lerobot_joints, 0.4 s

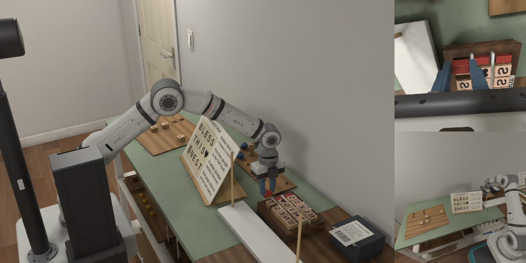R joints 106 48 76 0 55 -104, -125 -625 93, 0 0 -100, -4 -100 0, 29. Torso joints 546. Base. Camera -1149 73 978, 82 -35 -46, -42 -91 -5
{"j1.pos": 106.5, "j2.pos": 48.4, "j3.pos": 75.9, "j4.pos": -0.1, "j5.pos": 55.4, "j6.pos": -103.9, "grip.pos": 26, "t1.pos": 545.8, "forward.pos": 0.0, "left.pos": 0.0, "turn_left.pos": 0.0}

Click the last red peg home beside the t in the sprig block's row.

{"j1.pos": 106.3, "j2.pos": 49.0, "j3.pos": 75.9, "j4.pos": -0.5, "j5.pos": 55.0, "j6.pos": -103.6, "grip.pos": 0, "t1.pos": 545.9, "forward.pos": -0.3, "left.pos": 0.0, "turn_left.pos": 0.0}
